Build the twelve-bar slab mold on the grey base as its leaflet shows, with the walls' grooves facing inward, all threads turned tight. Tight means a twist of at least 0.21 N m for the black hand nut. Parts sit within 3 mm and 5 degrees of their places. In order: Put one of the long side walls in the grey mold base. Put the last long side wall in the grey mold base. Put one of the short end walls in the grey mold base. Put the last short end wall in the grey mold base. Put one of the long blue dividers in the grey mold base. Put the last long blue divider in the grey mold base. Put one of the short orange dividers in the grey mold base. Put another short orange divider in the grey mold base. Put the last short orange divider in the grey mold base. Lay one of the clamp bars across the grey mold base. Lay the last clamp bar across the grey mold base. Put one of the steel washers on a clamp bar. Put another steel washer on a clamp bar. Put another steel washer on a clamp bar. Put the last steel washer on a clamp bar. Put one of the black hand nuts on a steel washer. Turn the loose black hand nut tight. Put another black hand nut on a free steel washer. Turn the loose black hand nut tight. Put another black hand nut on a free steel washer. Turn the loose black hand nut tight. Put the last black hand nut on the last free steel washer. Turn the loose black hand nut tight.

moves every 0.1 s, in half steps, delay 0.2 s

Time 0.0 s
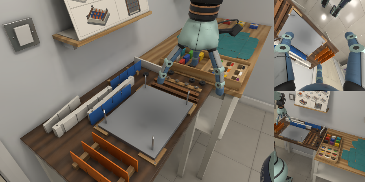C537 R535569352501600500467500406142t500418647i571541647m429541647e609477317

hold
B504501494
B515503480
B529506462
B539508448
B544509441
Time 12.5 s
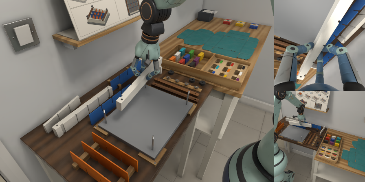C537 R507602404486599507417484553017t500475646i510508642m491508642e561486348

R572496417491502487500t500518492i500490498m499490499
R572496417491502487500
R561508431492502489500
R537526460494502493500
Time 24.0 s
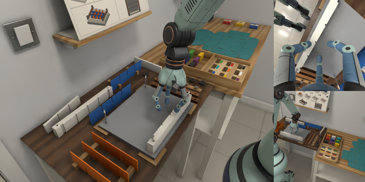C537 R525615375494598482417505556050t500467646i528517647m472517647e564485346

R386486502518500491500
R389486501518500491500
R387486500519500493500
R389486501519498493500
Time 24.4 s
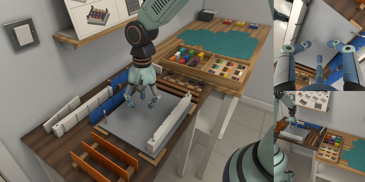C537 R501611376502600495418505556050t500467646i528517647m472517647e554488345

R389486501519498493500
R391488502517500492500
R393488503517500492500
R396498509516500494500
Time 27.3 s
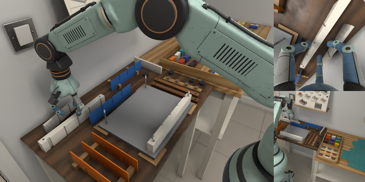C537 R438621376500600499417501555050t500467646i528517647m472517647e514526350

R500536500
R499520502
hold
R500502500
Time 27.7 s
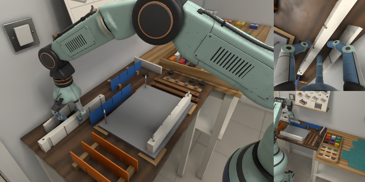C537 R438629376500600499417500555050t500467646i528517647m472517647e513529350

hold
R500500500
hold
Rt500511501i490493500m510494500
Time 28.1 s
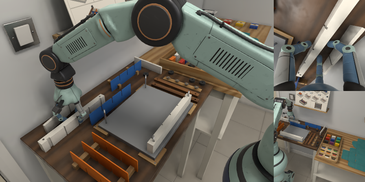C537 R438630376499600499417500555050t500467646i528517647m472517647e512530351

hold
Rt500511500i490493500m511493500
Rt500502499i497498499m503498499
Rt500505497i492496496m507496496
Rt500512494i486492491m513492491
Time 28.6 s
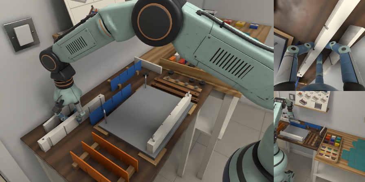C537 R438630376499600499417500555031t500476647i520511647m480512647e512530351

Rt500515493i483490490m516490490
Ri489491493m511491493
R500492500t500518493i493490496m507491496
R500482500t500518492i496490497m504491497
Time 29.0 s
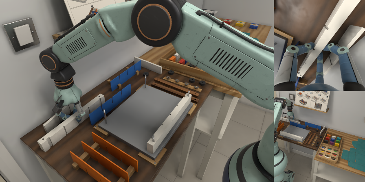C537 R438630377499600499417500555019t500477646i511510643m489510642e512530351

R500468500i497489497m504490497
R502454501
R503442499t500516493i497488496m503489497
R500438500
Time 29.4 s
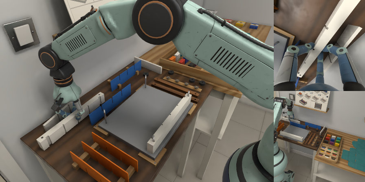C537 R438627377499600499417500555017t500477646i509509643m490509642e513528350

R500436500t500517492i498487496m502488496
R503436499t500516492i490491493m509491493
R522440495
R553446492
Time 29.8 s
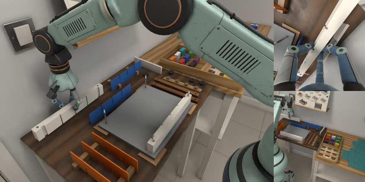C537 R438614377499600499417500555017t500476646i510509643m490509643e516523349

R583458488
R602472484t500516493i494490495m507491495
R610482483
R613486485
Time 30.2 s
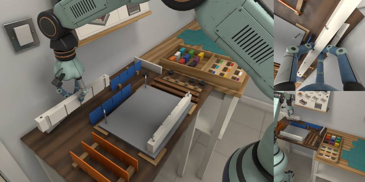C537 R449603375499600499417499555015t500477646i507509642m492509642e526509347

R613488494
R614490507499502497500
R598496531
R570504564
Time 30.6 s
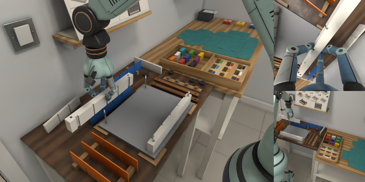C537 R473600372498600499417499555015t500477646i507509642m492509642e543493343

R537512590i495489495m506490495
R504518605501502498500
R490522597
R488522567501500498500
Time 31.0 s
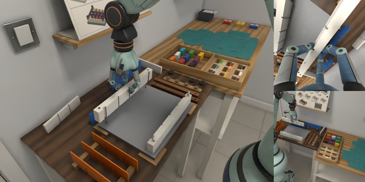C537 R489600384499600499417500556015t500477646i507509642m492509642e551490346

R493516539
R498506514
hold
R500498500i495489495m505489495
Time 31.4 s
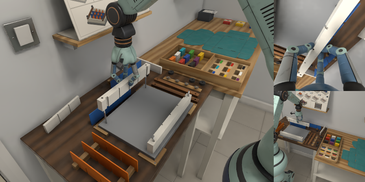C537 R487605400500600498417501556015t500477646i508509642m492509642e545496355

hold
R500500500501500498500
R501502498498502495500
R499504497496502494500
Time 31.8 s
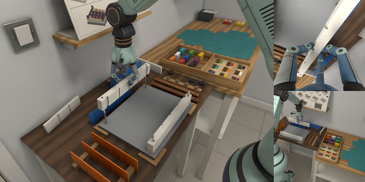C537 R487605400500600499417501556015t500476646i508509642m492509642e545496355

R499506497496500494500i496488495
R502506496
R501504498499500497500
R500504500i493492495m507492495
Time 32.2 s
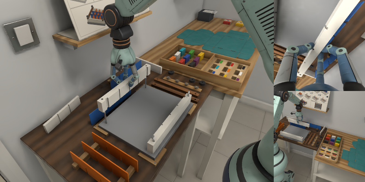C537 R488606399504600497418505557015t500476646i508509642m492509642e543498356

R500508500
R500510500
R500510500
R500506500
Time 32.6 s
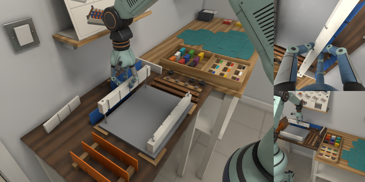C537 R488608399505600496418506557015t500477646i508509642m493509642e543499356

hold
hold
hold
R500502500
R502504501497498501500
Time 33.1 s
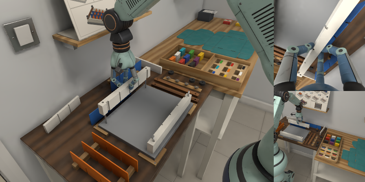C537 R488610399505600496418506557015t500477646i507509642m493509642e542499357

R502506501
R500504500500500500500
R500502500
R500500500
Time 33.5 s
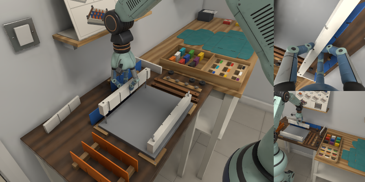C537 R488611400505600495418506556015t500477646i507509642m493509642e542500357

hold
R498498499
R499498497
hold
R503500499
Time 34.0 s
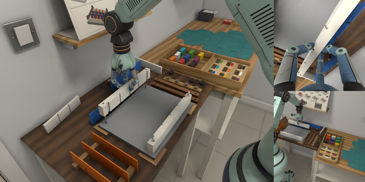C537 R488611399505600496418506556015t500477646i507509642m493509642e542500357

hold
R502498501
R501498503
hold
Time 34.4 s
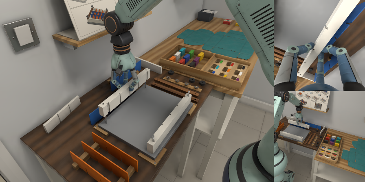C537 R488611399505600496418506556015t500477646i507509642m493509642e542500357

R499500502
R498500499
R501502498
R501500498
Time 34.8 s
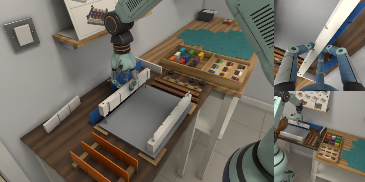C537 R488611400505600496418506556015t500477646i507509642m493509642e542500358

hold
hold
R500514500
R500532500
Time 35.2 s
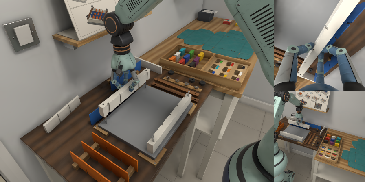C537 R488612399505600496418506556015t500477646i507509642m493509642e541500357

R500540500
R500538500
R500534500
R500528500501500498500
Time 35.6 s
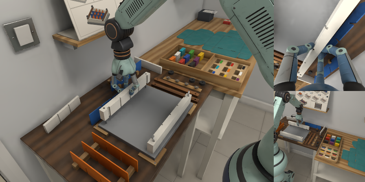C537 R488618399505600496418506556015t500477646i507509642m493509642e539503359

R500520500
R500512500
hold
R500500500
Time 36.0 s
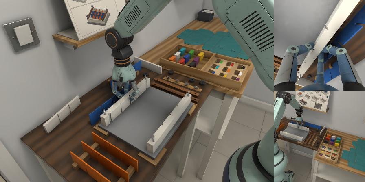C537 R488624399506600496418507556015t500477646i507509642m493509642e537506361

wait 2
R500500500t500508497i497495498m503495498
Rt500501500i499500500m501500500
Rt500498500i502501500m498501500
Rt500496500i504502500m496502500
R500502500t500493500i511504502m489504502
Rt500493499i516505503m484505503
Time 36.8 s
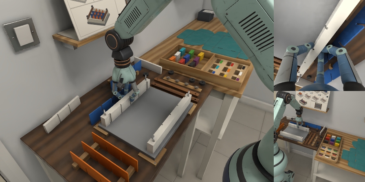C537 R488625399506600496418507556017t500475647i507510643m493510642e537506361

Rt500498500i514504504m486504504
Rt500501500m491502503
R500492500i504500502
R500480500
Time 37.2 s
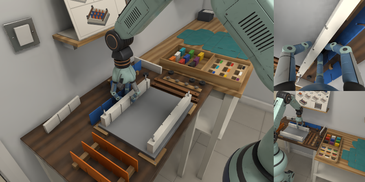C537 R488625399506600496418507556039t500468646i521514645m479514645e537506361

R500474500m499500500
R500474500
R500480500
hold
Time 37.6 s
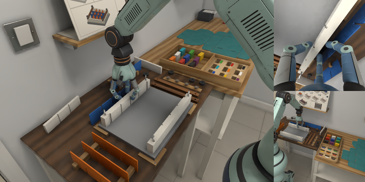C537 R488622399506600496418507556042t500470647i525514647m476515647e538505360

hold
R500500500
hold
R492494494t500502499i496498498m503498499
R476482480501498503500t500510497i487493495m511493496
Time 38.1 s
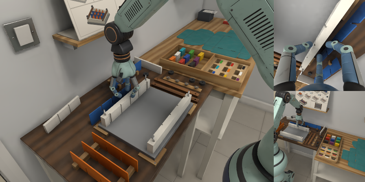C537 R488619399506600496418507556042t500470647i525514647m475515646e539504359

R452476462505494504500t500503499i495497498m504497499
R427478444508492506500t500510497i488493495m512493495
R411480430510490507500t500499501i501500501m500500501
R408482428510490507500t500507498i492495497m509495497
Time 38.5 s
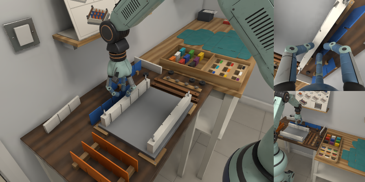C537 R482616395504600498417505555027t500476645i517510644m482511644e538503356

R408482428509490509500t500496503i508504504m493504504
R410484429509490509500t500497502
R408490441508492506500
R406500465506492505500
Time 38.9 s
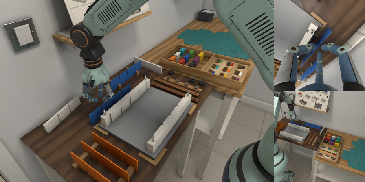C537 R462612380499600506413496548018t500480644i513507643m486508643e531504348

R412512494505494504500
R424520522
R433526539
R435530545
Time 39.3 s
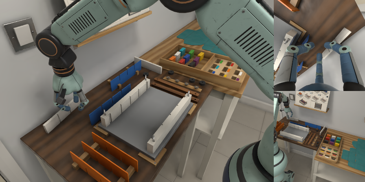C537 R442611372495599511410491543033t500476647i521512646m479512647e521513344

R441530541
R453530533
R470522521
R487512509
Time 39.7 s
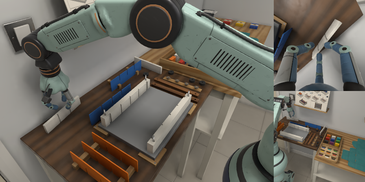C537 R428617381495599511410491543033t500476647i521512646m479512647e510532348

hold
hold
R498512504
R497524507502498501500
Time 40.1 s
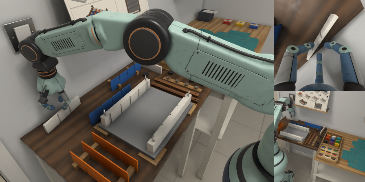C537 R424621384495599511410491543033t500476647i521512646m479512647e508540350

R497528505
R499526502
R500524500
R502522501
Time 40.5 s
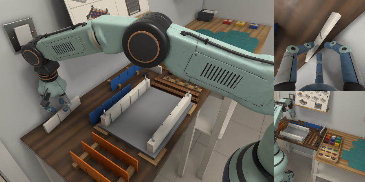C537 R423625385494599511410490542033t500476647i521512646m479512647e507543350

R500514500
hold
hold
hold
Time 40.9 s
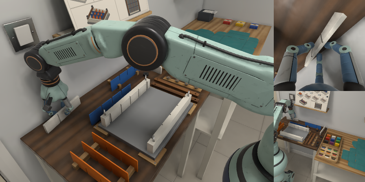C537 R423629385494599512410490542033t500476647i521512646m479512647e506544350

Rt500505500i496498500m505497500
hold
Rt500505500i496498500
Rt500505500i496498500m505497500
Rt500505500i496498500m505497500
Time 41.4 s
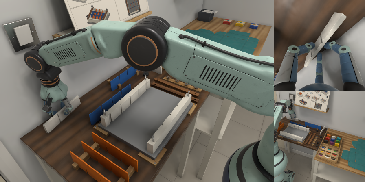C537 R423629385494599512410490542027t500479647i519511647m481511647e506544350

Rt500505500i496498500m505497500
Rt500505500i496498500m505497500
Rt500500499i496497500m506497499
Rt500499499i495497500m506496499
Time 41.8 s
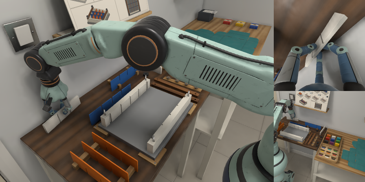C537 R423629385494599512410490542017t500484647i515509647m486508647e506544350

Ri495497500m506495499
Ri495497499m501499499
Ri495497499
Rt500501500i495496499m499500499
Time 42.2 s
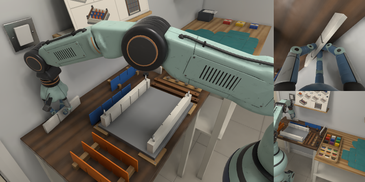C537 R423629385494599512410490542012t500482647i511507647m491506647e506544350

Ri495497500
Rt500504498i495496497m504497498
Rt500513494i486491490m515491491
Rt500521488i477486480m524486482
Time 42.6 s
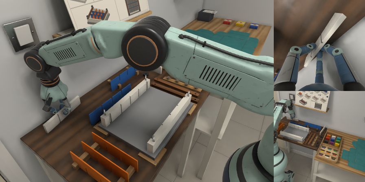C537 R423629385494599512410490542009t500481647i507505647m491506647e506544350

Rt500523487i475485478m525485479
R500494500i476485479m524486480
R500484500
R510472493
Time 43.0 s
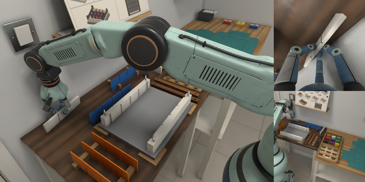C537 R423629385494599512410490542004t500484646i505504646m494504645e506544350

R529464480
R548456469
R558452461
R560450457
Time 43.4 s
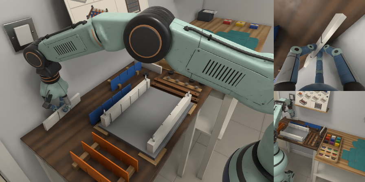C537 R426624383494599512410490542003t500484646i505504646m494504645e509536349

R561450456
R565450460498504499500
R573450468496508498500
R581460487495520497500
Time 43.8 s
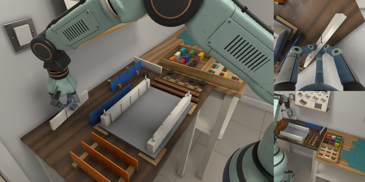C537 R439613374493599512410489542003t500484646i505504646m494504645e519515344

R593474515494540499500
R599486540491554500500
R602492555490560498500
R600496560490564498500
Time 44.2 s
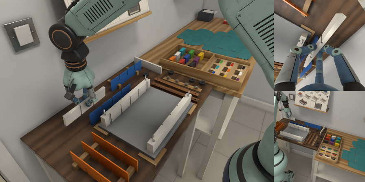C537 R457605371495599510418490557003t500484646i505504646m494504645e533500342

R599498562492566498500
R600498560493564497500
R600498560494562495500
R600498560494564495500
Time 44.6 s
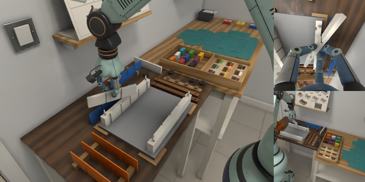C537 R479604383498600505454495589003t500484646i505504646m494504645e545493346

R598496559494564495500
R602498561496566494500
R600498560497564492500
R598502559497562492500
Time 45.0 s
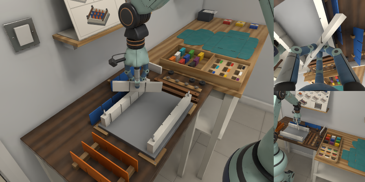C537 R502603396502600499501501600003t500484646i505504646m494504645e554490350

R591512556497558492500
R573526543499546493500
R539542525500524496500
R514538509501508498500
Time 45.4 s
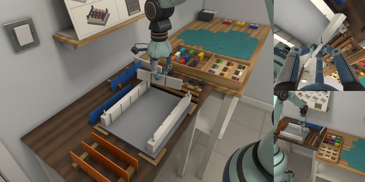C537 R523604408505600495547502588003t500484646i505504646m494504645e560489355

R502518501
hold
hold
R498506499500498500500
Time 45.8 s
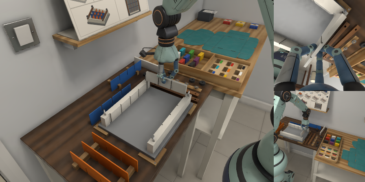C537 R529611411506600494557502582003t500484646i505504646m494504645e559492360

R499512497499496502500
R501510498
R503506499499500502500
R501506498
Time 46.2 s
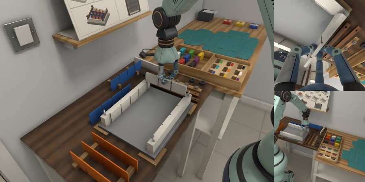C537 R528612411506600494555502583003t500484646i505504646m494504645e559492360

R500508500
R500508500
R500508500
hold
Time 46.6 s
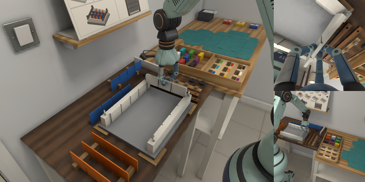C537 R529614411505600493555503583003t500484646i505504646m494504645e559492361

hold
hold
R500516500
R500534500
